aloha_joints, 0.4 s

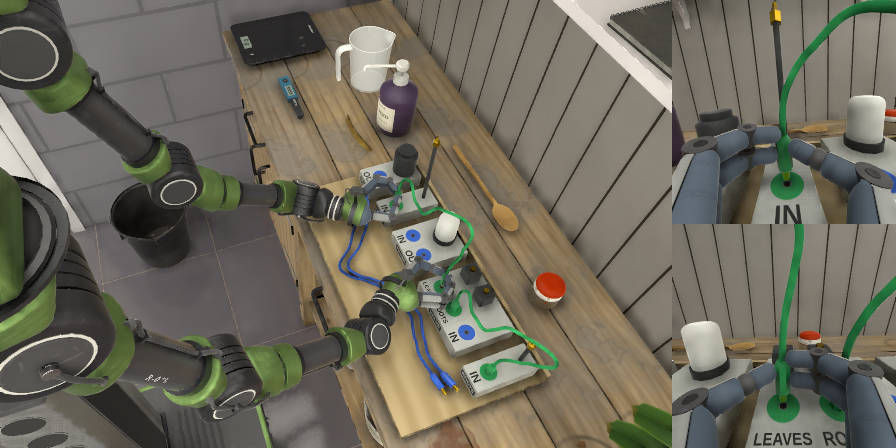R joints -13 14 48 128 -36 -48, 704 -60 103, 100 1 -3, 1 -100 7, 9, tips 0 -15 129, 12 10 131, -12 11 131. L joints 5 14 45 116 -52 -51, 700 187 105, 100 0 9, 1 -99 -17, 7, tips 0 12 129, 12 -12 131, -12 -12 131. Torso joints 803. Base. Camera 259 -512 1099, 21 54 -81, 94 -35 2
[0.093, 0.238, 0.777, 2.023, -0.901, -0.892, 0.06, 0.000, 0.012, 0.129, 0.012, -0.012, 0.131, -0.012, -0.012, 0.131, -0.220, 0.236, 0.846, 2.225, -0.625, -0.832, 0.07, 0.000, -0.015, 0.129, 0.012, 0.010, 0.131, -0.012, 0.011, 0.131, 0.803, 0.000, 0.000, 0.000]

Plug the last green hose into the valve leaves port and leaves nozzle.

[0.094, 0.247, 0.753, 2.031, -0.908, -0.907, 0.00, 0.000, 0.009, 0.128, 0.012, -0.009, 0.129, -0.012, -0.008, 0.129, -0.221, 0.239, 0.832, 2.239, -0.631, -0.848, 0.00, 0.000, -0.010, 0.126, 0.012, 0.006, 0.129, -0.012, 0.007, 0.129, 0.803, 0.000, 0.000, 0.000]
